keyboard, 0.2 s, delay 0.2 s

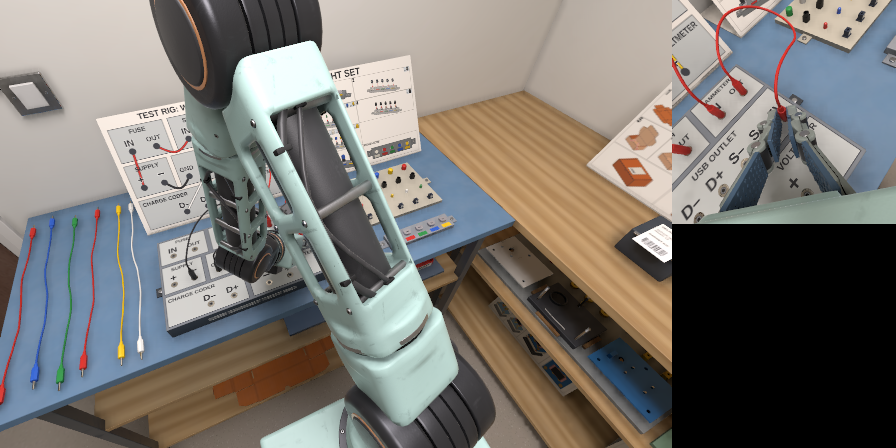R -91 620 497, 19 70 68, 97 -1 -26, 11. Base. Camera 683, 0 75 66, 100 0 0

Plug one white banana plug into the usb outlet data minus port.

> z10
